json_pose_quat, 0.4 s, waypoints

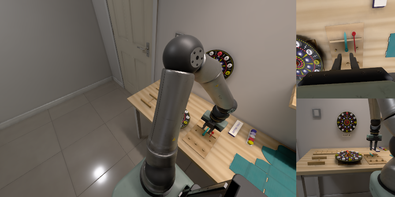R 3 -375 82, 0 0 -100, -100 -1 0, 25. Base. Camera -7 97 672, 53 -46 -72, -66 -76 0
{"arm": {"position": [0.003, -0.375, 0.082], "rotation": [0.003, -0.712, 0.702, 0.001], "gripper": 0.025}, "base": [0.000, 0.000, 0.000]}

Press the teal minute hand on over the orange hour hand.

{"arm": {"position": [-0.002, -0.376, 0.050], "rotation": [0.000, -0.712, 0.702, 0.000]}}
